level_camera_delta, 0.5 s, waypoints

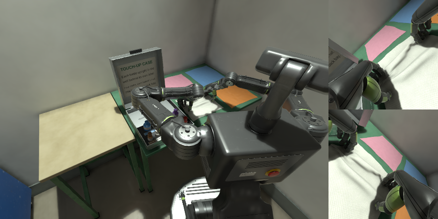R 305 682 858, 0 100 0, -62 0 78, 48, tips 15 15 124, 21 76 125, 4 79 124, -13 76 121, -28 78 110. L 143 682 766, 0 100 0, 38 0 -92, 49, tips 14 -14 124, 21 -76 125, 4 -80 125, -12 -75 122, -28 -77 110. Base. Camera 1497, 0 68 73, 100 1 0

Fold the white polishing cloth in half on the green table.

R500507501499500500463t501524497i500487498m500489499r500491500l500491500 L499507500499500500463t502477497i499514498m500512499r500508500l500508500 B500500500
